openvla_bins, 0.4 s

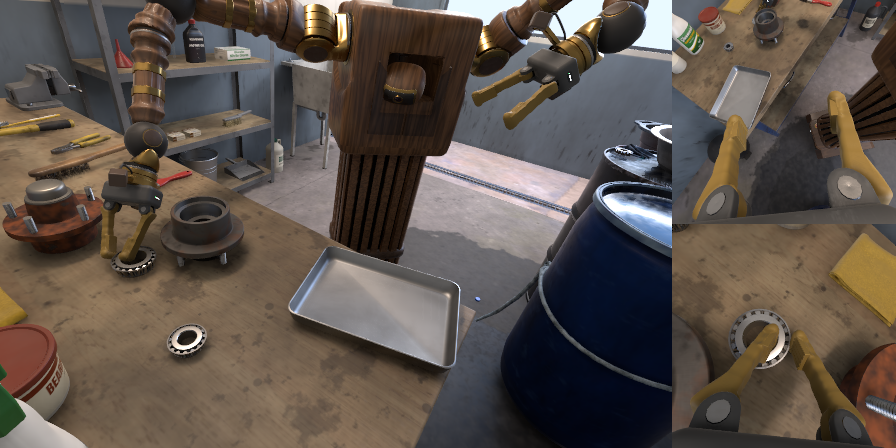R -382 49 587, -13 97 -19, -99 -12 2, 15. L 283 -208 595, -81 52 27, -13 -61 78, 100. Camera 427, 10 -83 -55

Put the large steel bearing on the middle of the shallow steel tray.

132 111 115 129 128 128 0 128 128 128 128 128 128 255
